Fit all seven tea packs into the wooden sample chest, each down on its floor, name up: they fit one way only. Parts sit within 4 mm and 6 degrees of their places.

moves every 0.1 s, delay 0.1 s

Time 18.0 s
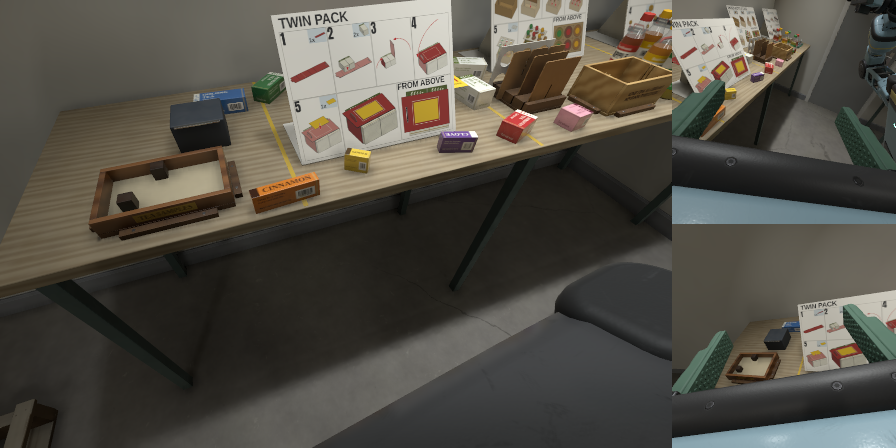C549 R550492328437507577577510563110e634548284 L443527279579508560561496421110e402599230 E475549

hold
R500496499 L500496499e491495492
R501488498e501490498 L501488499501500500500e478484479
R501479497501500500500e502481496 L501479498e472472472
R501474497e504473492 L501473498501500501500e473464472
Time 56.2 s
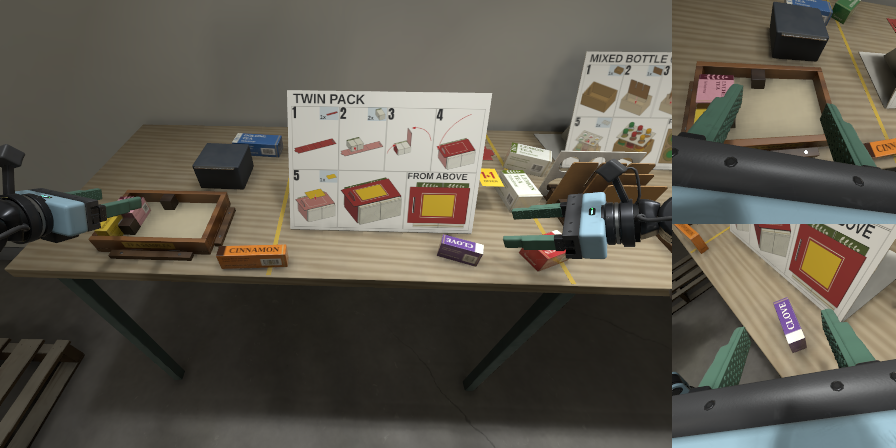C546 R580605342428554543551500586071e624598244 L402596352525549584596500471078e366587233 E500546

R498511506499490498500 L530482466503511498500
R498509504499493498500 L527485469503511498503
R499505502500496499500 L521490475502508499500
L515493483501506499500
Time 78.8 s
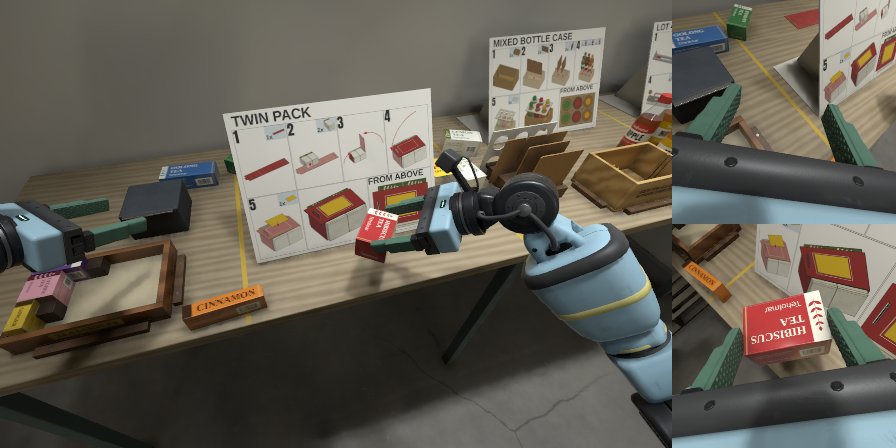C546 R521601338423556531537500593081e605603262 L418586332543544579588500452081e361579224 E500546

B499520564
B498522571
B498523575
B498523578
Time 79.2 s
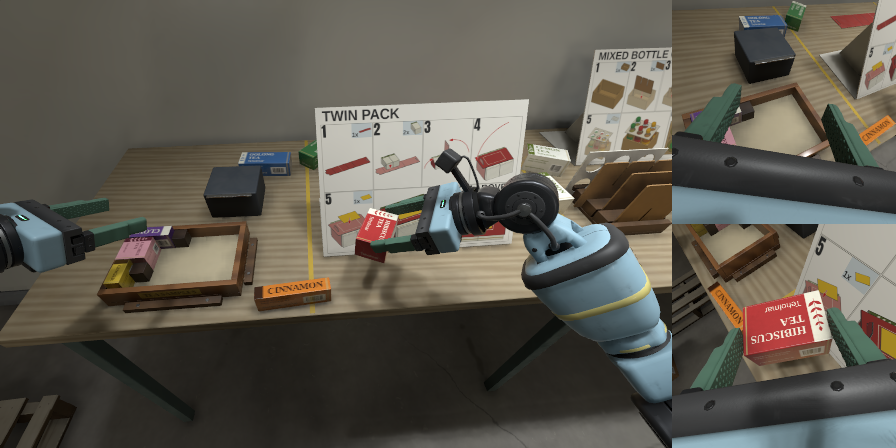C546 R521601338423556531537500593081e607603260 L418586332543544579588499452081e362579225 E500546

B498523577
B498523576
B498522573
B498520567
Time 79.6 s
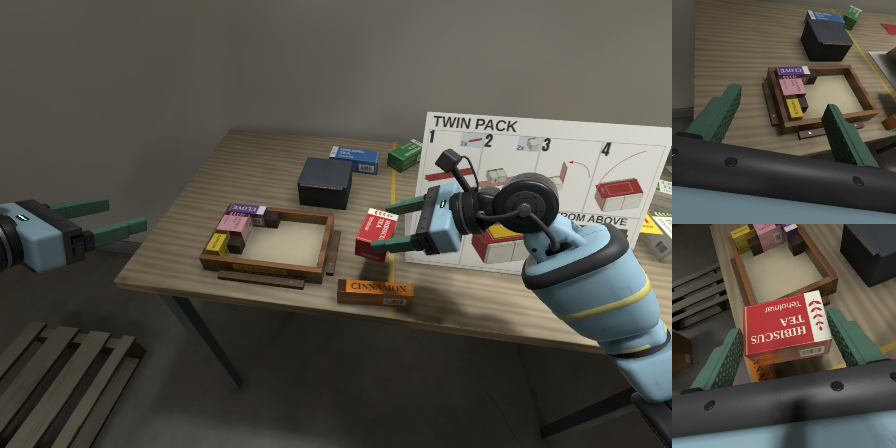C546 R521601338423556531537500593081e604603264 L419586332543544579588499452081e360579221 E500546

B498518559
B499515550
B500512540
R501500500 B500509528
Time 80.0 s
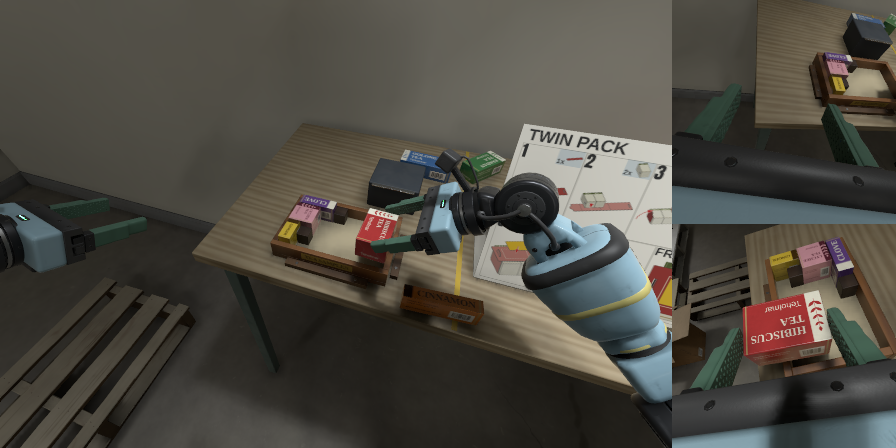C546 R521601338423556531537500593081e606603262 L419586332544544579588499452081e361579224 E500546

B500505516
hold
hold
hold
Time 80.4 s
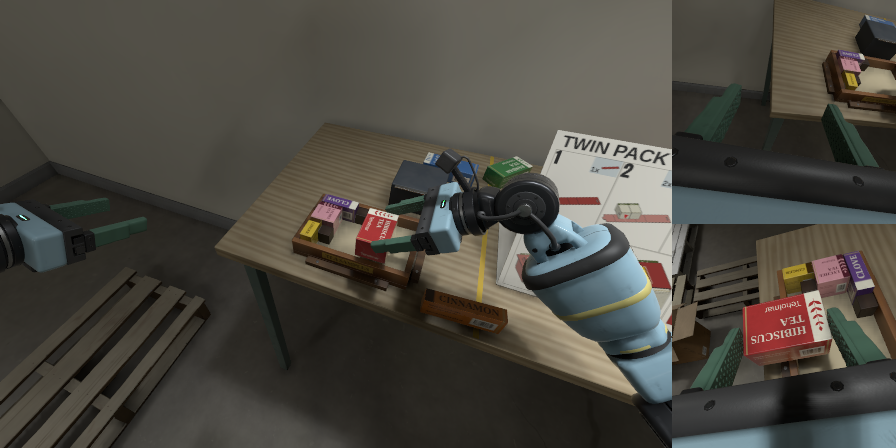C546 R521601338423556531537500593081e604603264 L419586332543544579588499452081e360579222 E500546

hold
hold
hold
hold
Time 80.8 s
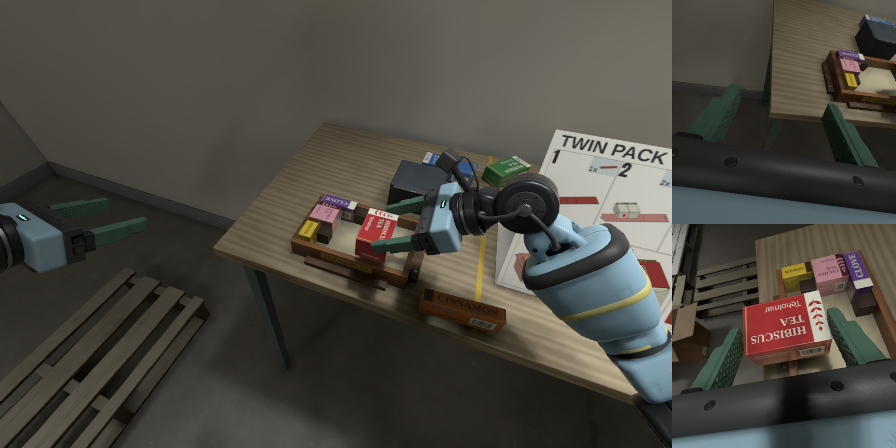C546 R521601338423556531537500593081e604603264 L419586332543544579588499452081e360579222 E500546

R500504509
R500508519
R500510524
R501511524
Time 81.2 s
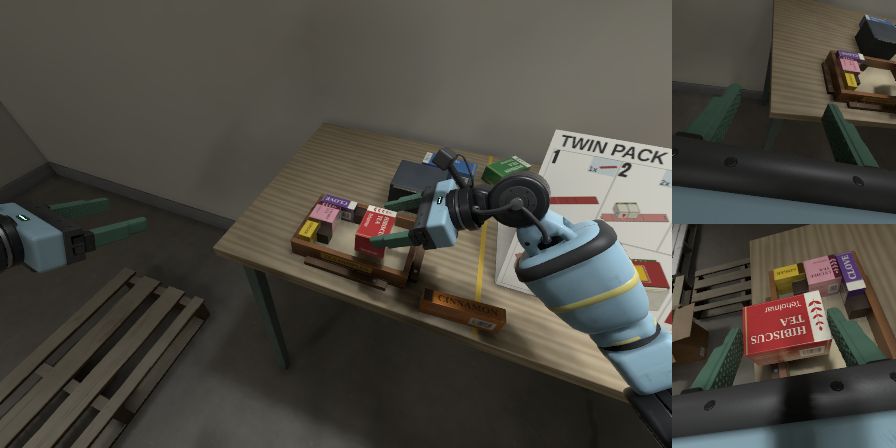C546 R521603343423556531537500593081e602603265 L419586332543544579588499452081e360579222 E500546

R501509521
R500506515
R500503508
hold
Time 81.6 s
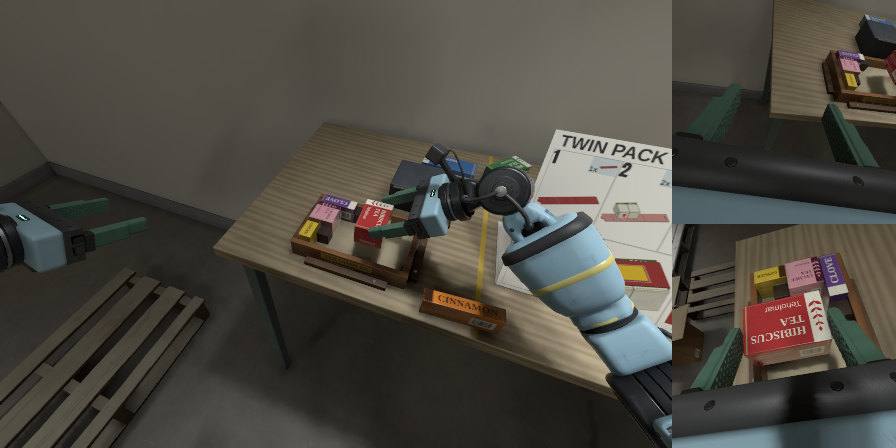C546 R521606351423556531537500593081e598602269 L419586332543544579588499452081e360579221 E500546

hold
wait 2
R490500508
R479500516500501500500
R474500519
